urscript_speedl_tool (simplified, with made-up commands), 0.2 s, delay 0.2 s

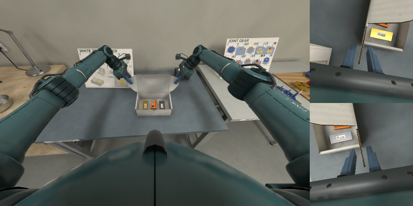R 137 424 549, -47 88 5, -2 -7 100, 25. L -154 422 546, 47 88 7, 1 7 -100, 25. Base. Head 0 50. Camera 601, 0 77 64, 100 0 0

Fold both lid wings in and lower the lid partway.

right: speedl(in_tool([0.000, 0.002, 0.000, 0.00, 0.00, 0.00]), a=5)
right: rq_move(209)
left: speedl(in_tool([0.002, 0.000, -0.003, 0.00, 0.00, 0.00]), a=5)
left: rq_move(208)
set_base([0.000, 0.000, 0.00])
set_head([0.00, 0.00])
